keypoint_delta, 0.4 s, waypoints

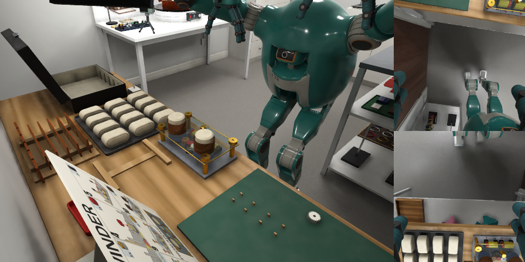R 92 225 921, 0 100 0, 71 0 -70, 126, tips 0 -75 146, 12 74 147, -12 74 147. L 309 117 626, -1 100 0, -71 0 70, 126, tips 0 75 145, 12 -74 147, -12 -74 147. Base. Camera 1291, 0 57 82, 100 1 0

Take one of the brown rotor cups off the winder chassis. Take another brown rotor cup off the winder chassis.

R496502498501499501501499501 L495501498502501500502501500 B573468543
